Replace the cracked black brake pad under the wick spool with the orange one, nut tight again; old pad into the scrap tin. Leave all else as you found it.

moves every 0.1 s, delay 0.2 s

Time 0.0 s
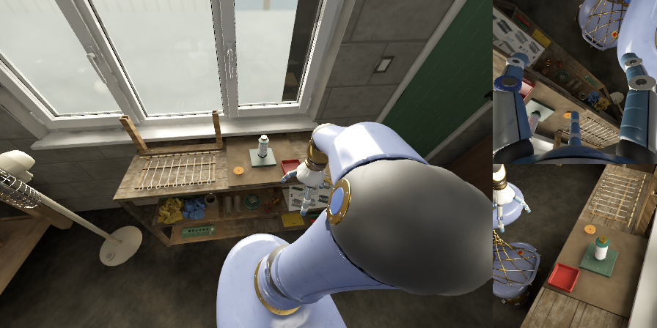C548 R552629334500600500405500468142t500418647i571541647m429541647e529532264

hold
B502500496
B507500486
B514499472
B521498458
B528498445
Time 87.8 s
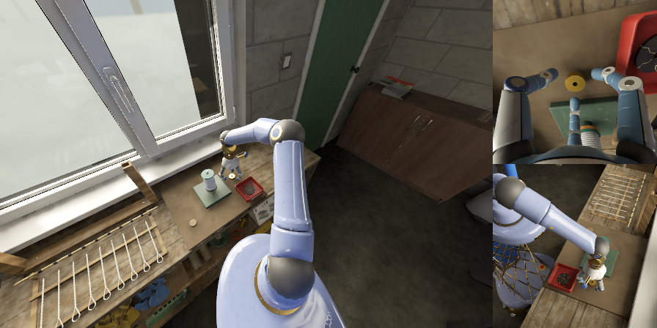C548 R480678393500600499500499400058t500463647i532518647m467519647e528572342

R500500500t500506500i495497500m505498500
Rt500506500i495497500m505498500
Rt500506500i495497500m505498500
Rt500506500i495497500m504497500
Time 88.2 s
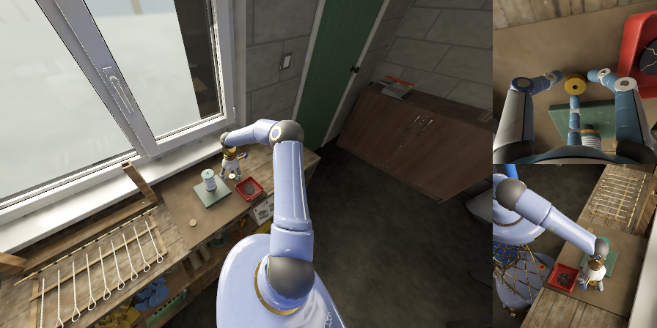C548 R480679393500600500500500400045t500471647i526515647m472516647e527573343

Rt500506500i495497500m504497500
Rt500506500i495497500m504497500
Rt500501500i495497500m505497500
Ri499500500m505498500
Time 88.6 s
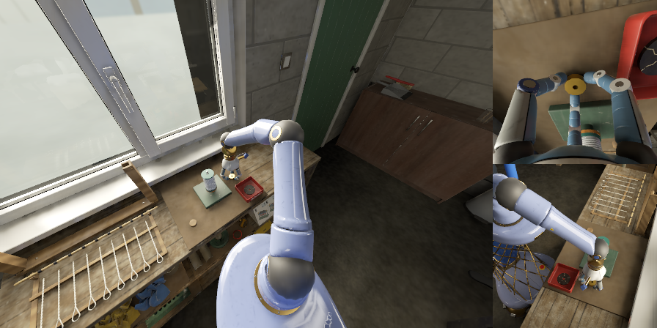C548 R480679393500600500500500400033t500478647i521512647m477513647e527573343

Rt500504499i495497498m503498499
Rt500510496i489494495m509495496
Rt500513495i486492493m511494494
Rt500511495
Rt500510496
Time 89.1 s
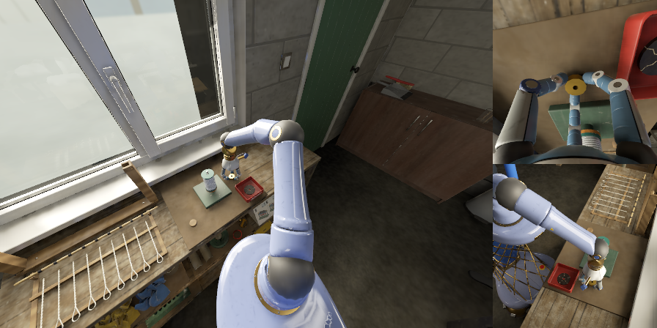C548 R480679393500600500500500400029t500480647i520511647m480512647e527573343

hold
Ri488491494m511493495
hold
R500498500
R500490500
R500480500500499500500
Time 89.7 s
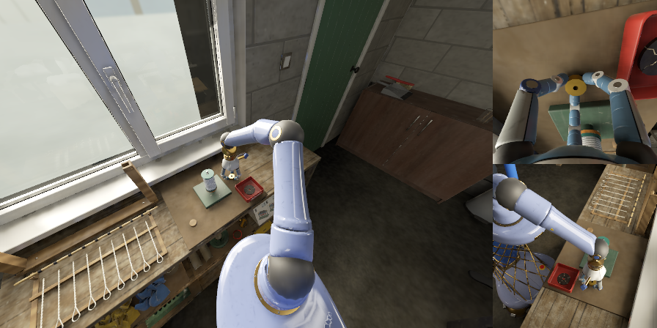C548 R480679393500600500500500400028t500480647i519511647m480511646e527573343

R500469499500496500500
R499463499500492500500i487491493m512493494
R499460498500487500500t500512495i485490492m514493493
R498460497500484500500t500513494i484489491m516492492
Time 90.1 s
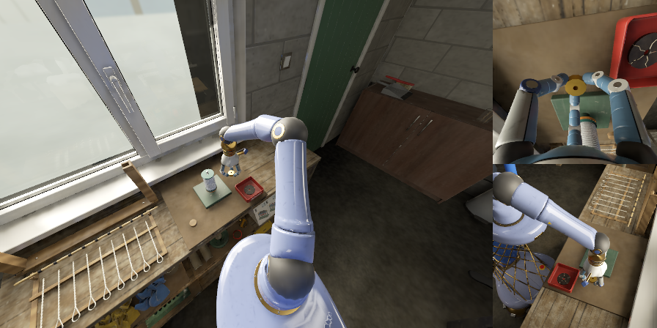C548 R480669393500600500504500400028t500480647i519511647m480511646e528569341

R496461496500482500500t500514494i483489491m516491492
R493462494500482500500
R488465491500481500500
R485470487499481499500
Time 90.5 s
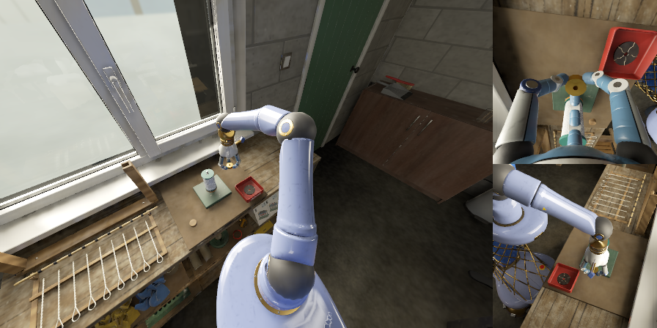C548 R478653391500600501527501404027t500480647i519511647m480512646e530562336

R481475483499482499500
R477479480500482500500
R474481477500482500500
R473483475500482500500
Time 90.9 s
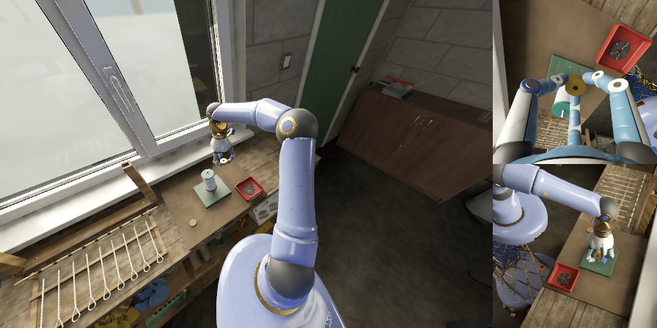C548 R471641385500600500552500414027t500480647i519511647m480512646e529558332

R475485478499484500500
R479488482499487500500
R483492486500490500500
R487496488500491500500e497501501
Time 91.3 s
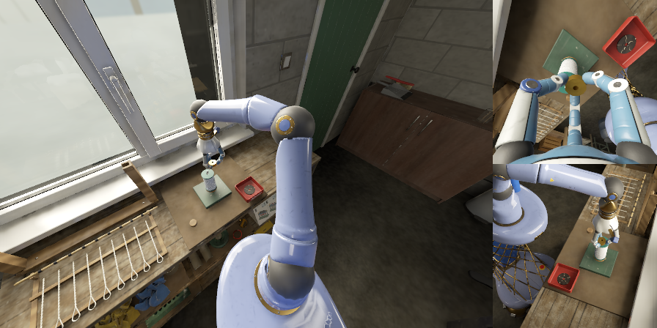C548 R461634376500600500571500430027t500480647i519511647m480512646e525555329

R491502491499494501500
R495508496499497501500
R498507498
hold
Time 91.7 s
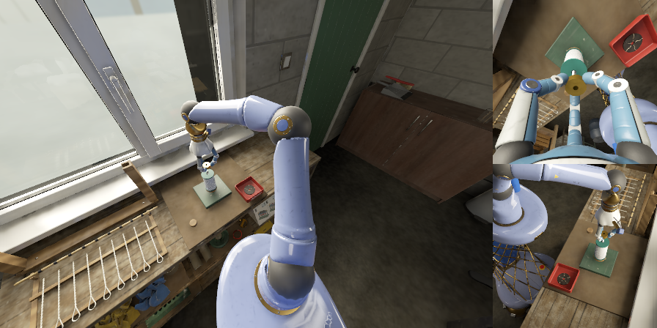C548 R456633372500600500578500438027t500480647i519511647m480512646e524555329

R500500500
hold
hold
R501500500
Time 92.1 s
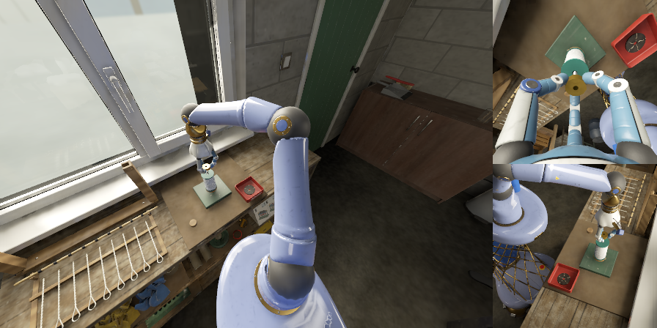C548 R455635371500600500579500438027t500480647i519511647m480512646e523556330

R501501500
R500503500
R500505500
R500505500
R500505500
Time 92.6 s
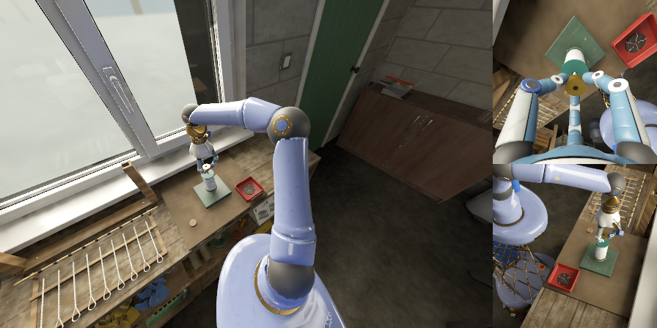C548 R455636371500600500579500438027t500480647i519511647m480512646e523556330

R500505500
R500506500
R500506500m515490493
R500505500
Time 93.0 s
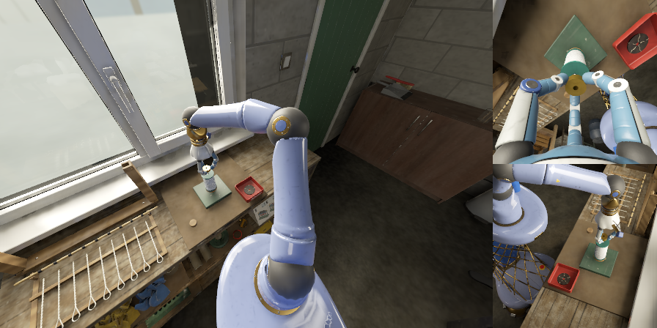C548 R455638371500600500579500438027t500480647i519511647m480512646e523557331

R501505500
R501505500
hold
R500499500
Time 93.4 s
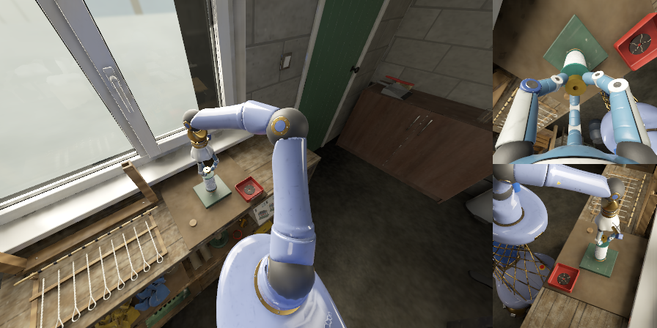C548 R455641371500600499579500438027t500480647i519511647m480511646e523558331

hold
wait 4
R501500500500515500500
R501500500500532499500
R500500500500547499500
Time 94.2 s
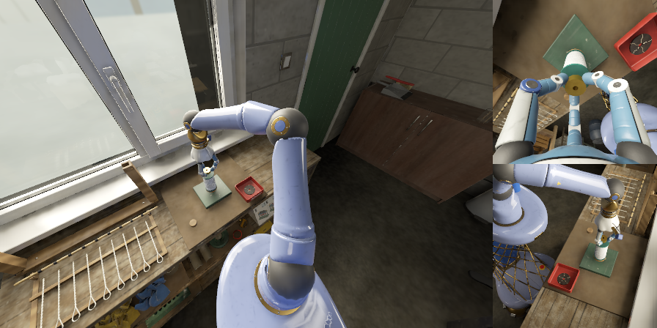C548 R455641371500600500579500438027t500480647i519511647m479511646e523558332

R500500500500556500500
R500500500500561500500
R500500500500562500500
R500500500500561500500
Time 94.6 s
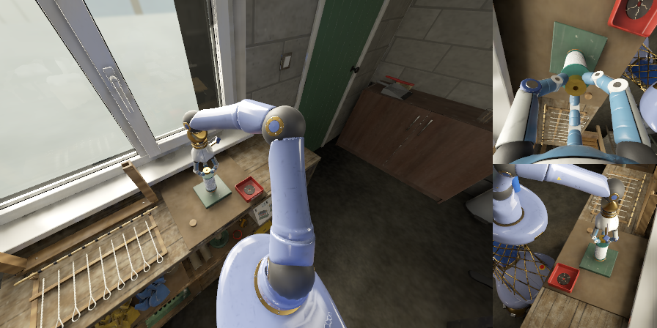C548 R455641371500600500528500404027t500480647i519511647m480511646e519554328

R499500500499561500500
R499500500499561500500
R499499500500562500500
R499500500500562500500
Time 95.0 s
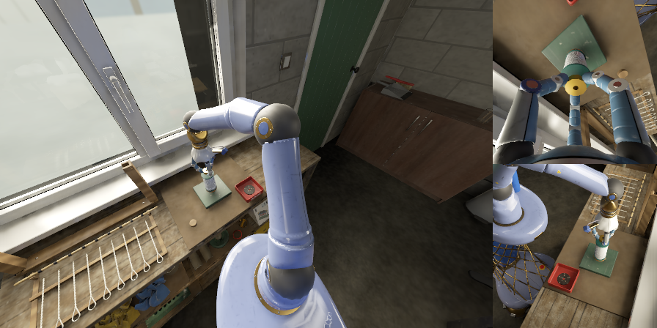C548 R456641371500600500443500418027t500480647i520510647m481511646e514550323

R499500500500561500500
R499500500499561500500
R499500501499561500500
R499499501500561500500
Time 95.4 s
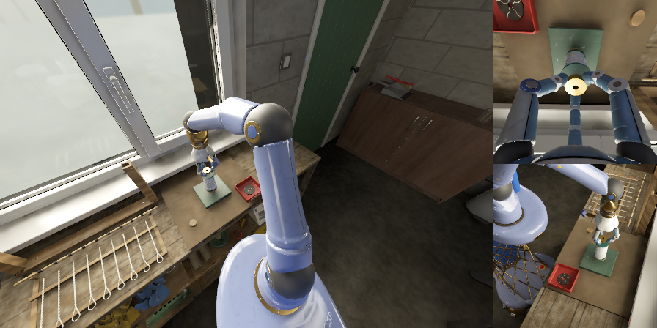C548 R456641371500600500400500494027t500480647i520510647m481511646e509548318

R499499501500561500500e492498494
R499500501500562500500m513491493
R499500501500562500500
R499499501500561500500
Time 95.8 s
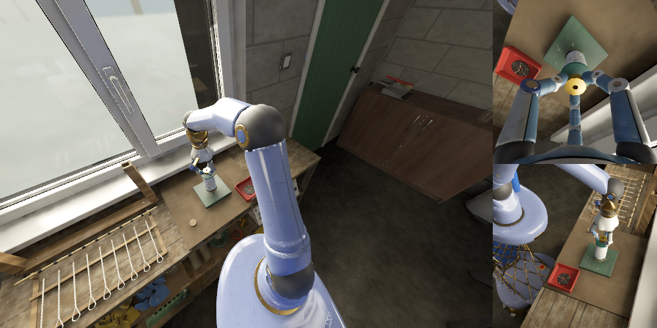C548 R456641371500600500432500574027t500479647i520509647m481511646e506547315

R499499501500561500500
R500500501500561500500
R500500501500561499500
R500499501500561499500
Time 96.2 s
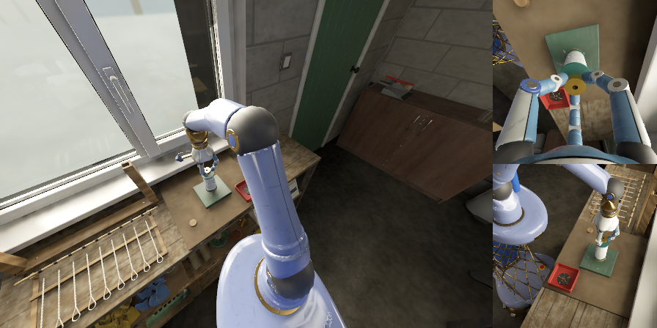C548 R455641371500600500516500599027t500479647i519510647m480511646e502546312

R500499501500562500500
R501499500500562500500
R501499500500561499500
R501499500500561499500
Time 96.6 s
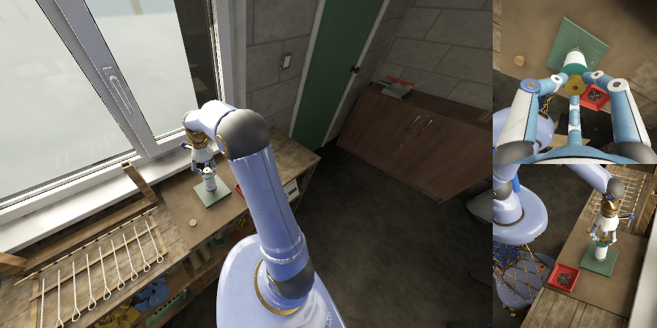C548 R455641371500600500587500550028t500479647i519510647m480511646e498546309

R501499500500561500500
R501499500500562500500
R500499499499559499500
R501500499499548499500e481505490
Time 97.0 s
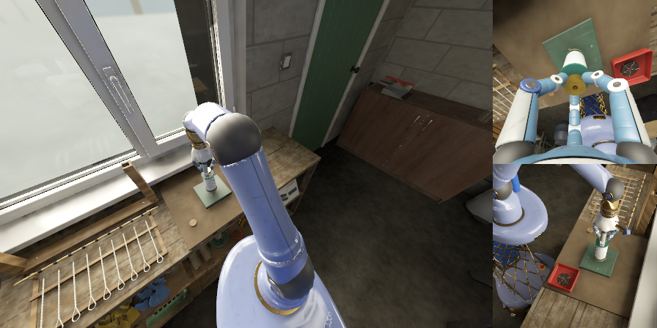C548 R456641371500600500593500464028t500479647i519510647m480511646e494546306

R501501499499535499500e465511480
R500500499500525499500e457516476
R500500499500514500500
R500500499e489505494
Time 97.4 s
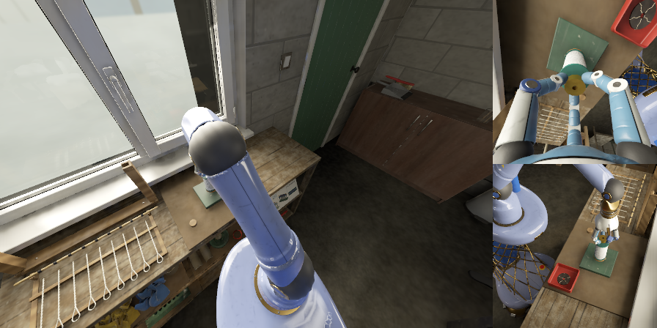C548 R456641371500600499547500412027t500479647i519510647m480510646e485549301

R500500499500500500500t501515493i483491491m513490493
hold
hold
R500500499t500510496i489494495m509494496
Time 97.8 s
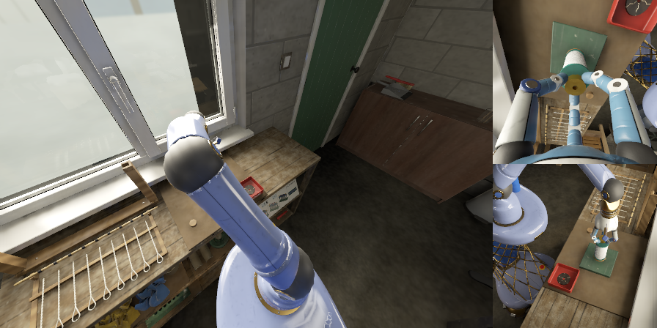C548 R456641371500600500535500406027t500479647i519510647m480511646e477552297

R500500499500496500500t500502499i497498499m502499499e496503498
R500500499500484500500t500499500i501500500m500501500e496502499
R500500499500469500500t500499500i501500500m499501500
R500500499500454500500t500498500i502501500m499501500
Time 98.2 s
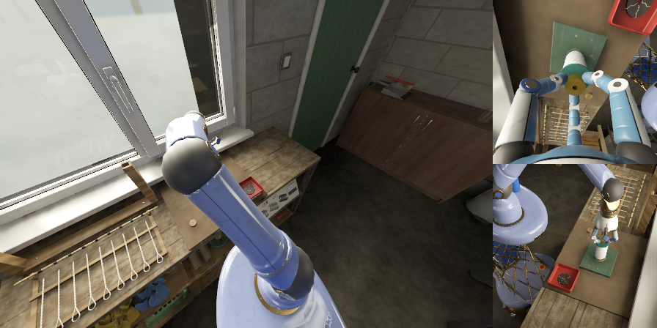C548 R456640371500600500539500408029t500478647i520511647m479511646e477552297

R500500500500444500500t500498500i502501500m498501500
R500499500500439500500t500494499i505503499m495503500
R500499500500438500500i504503499m496503500
R500499500501438501500t500496499m498502500
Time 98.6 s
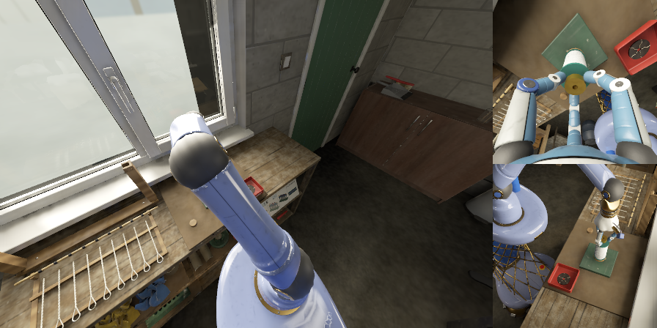C548 R455641371500600500594500465036t500475647i523512647m477512646e481550299

R500500500501439501500t500499500i501501500
R501499500500439500500
R500500500500439500500
R500499501500439501500i499500500
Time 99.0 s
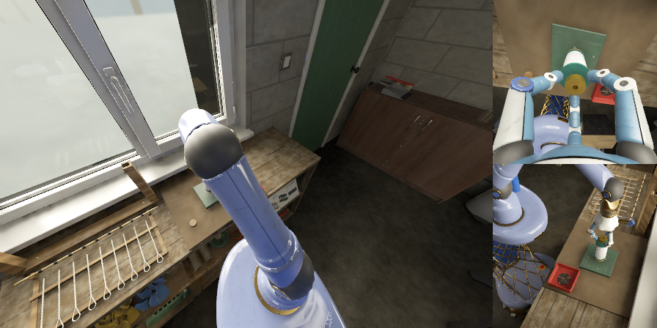C548 R455641371500600500591500541043t500471647i526515646m475514647e486548301

R500499500500439501500
R500500500500439500500
R500500500500438500500
R501499500500438500500
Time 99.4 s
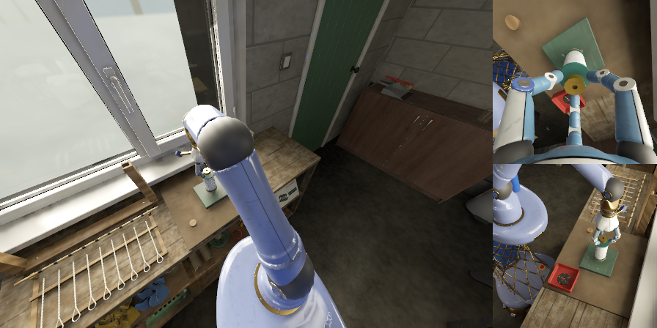C548 R455641371500600500525500597042t500471647i525515646m475514647e491547304

R501499500500439500500
R500500500500439500500
R500500500500439500500
R500500500500439501500
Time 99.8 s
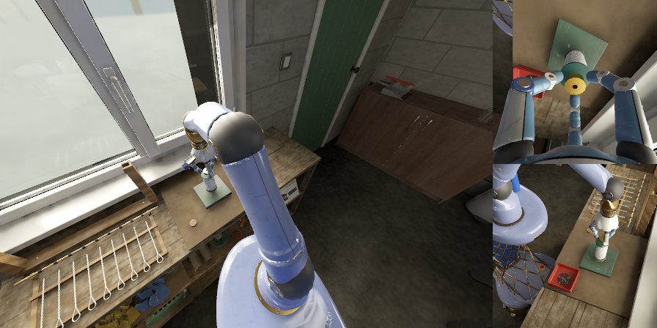C548 R455641371500600500440500580042t500471647i525515646m475514647e495546307

R500500500500439501500
R500500500500439500500
R500499500501439500500
R500499500500438500500
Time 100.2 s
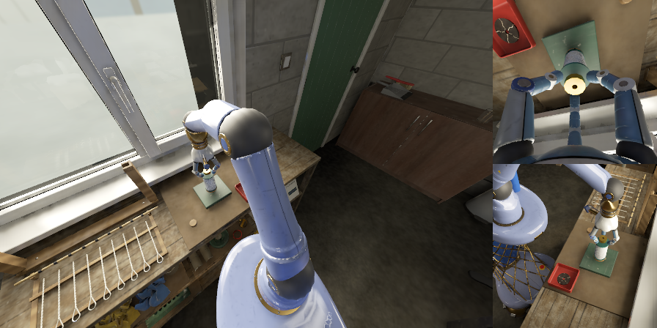C548 R455641371500600500400500503042t500471647i525515646m475514647e499546310

R500500500500438500500
R500500500500439500500
R500499500501439500500
R501499500501439501500
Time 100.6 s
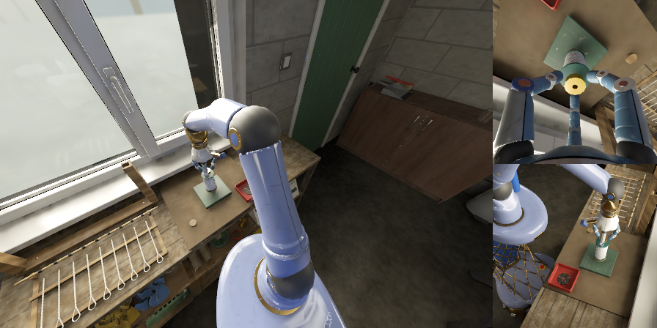C548 R455641371500600500435500424042t500471647i525515646m475514647e503547313

R500500500500439501500
R500500500500439500500
R500500500500441500500
R501500499500451500500e514506511
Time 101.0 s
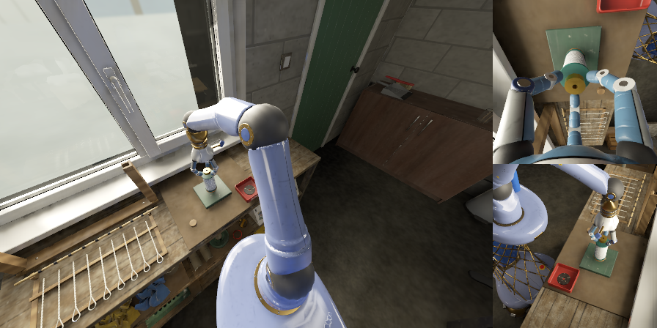C548 R455641371500600500519500402042t500471647i525515646m475514647e507547316

R501501499500462500500e528515525
R501500500500475500500e533519529
R501498502500489501500
hold
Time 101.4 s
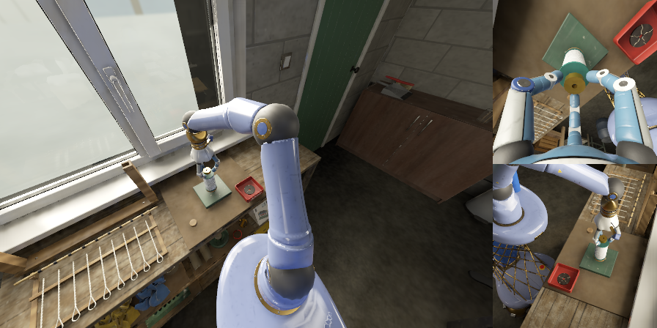C548 R456641371501600500577499436042t500471647i525515646m475514647e518553326

hold
hold
Rt500505500i496498500m504498500e503502503
hold
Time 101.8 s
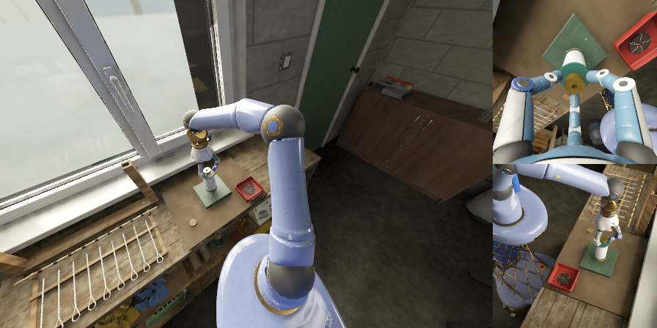C548 R456641371500600500579500438042t500471647i525515646m475514647e519553327

Rt500505500i496498500m504498500e504504505
R500500500500501500500t500505500i496497500m504498500
Rt500505500i496497500m504498500
R500499500500503500500t500500499m504498500
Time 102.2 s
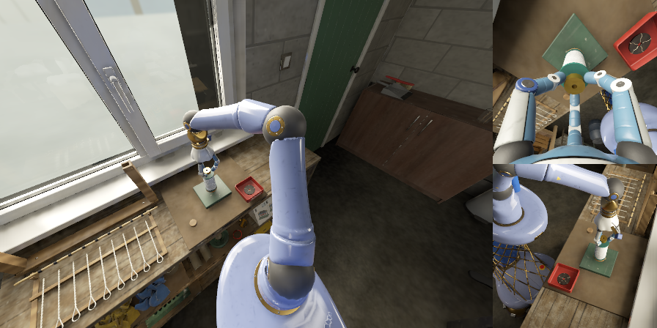C548 R455641371500600500578500438032t500476647i521512646m479512647e521555328

R500499500500515500500t500503499i497498499m503498499
R500500500500530500500t500509496i491495495m509494495
R500500500500545500500t500514495i485493493m515490492
R500500500500556500500t500515494i483492491m516489491
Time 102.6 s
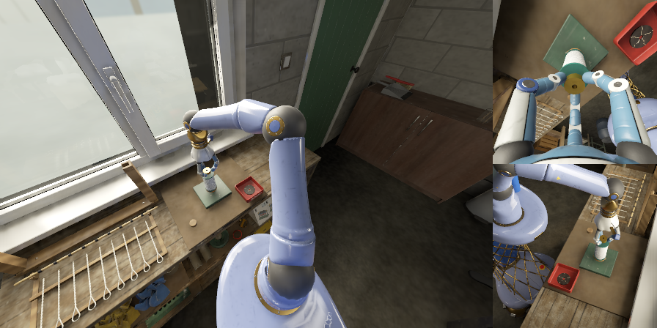C548 R455641371500600500568500427030t500477647i520511647m480512647e520554328

R500500500500560499500i484492492
R500499500500561499500t500513494
R500499500500562500500
R500499500500562500500
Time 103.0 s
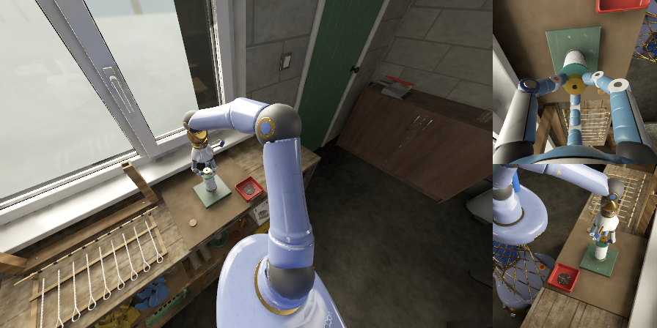C548 R456641371500600500495500400028t500479646i519511646m481512646e516551324

R500500500499561500500
R499499500499561500500
R499499500500561500500
R500500500500561500500
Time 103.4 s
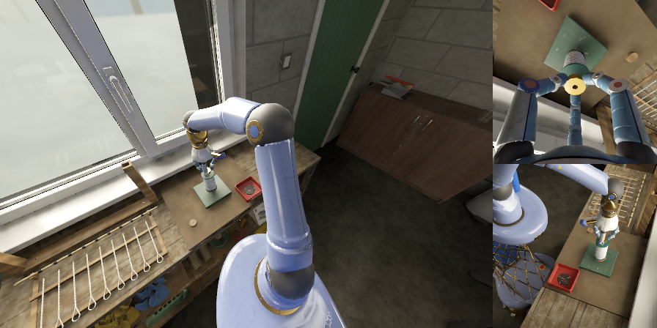C548 R456641371500600500419500442028t500479646i519511646m481512646e511549319

R500499500500562500500m514488492
R500499500499562500500
R500500500499561500500
R500500500500561500500
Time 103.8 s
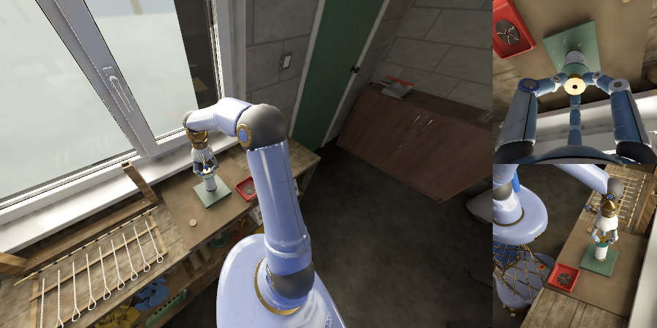C548 R456641371500600500404500527028t500478646i519511646m481512646e507547315

R500499500500561500500
R500499500500562500500
R500500500499562500500
R500500500499561500500
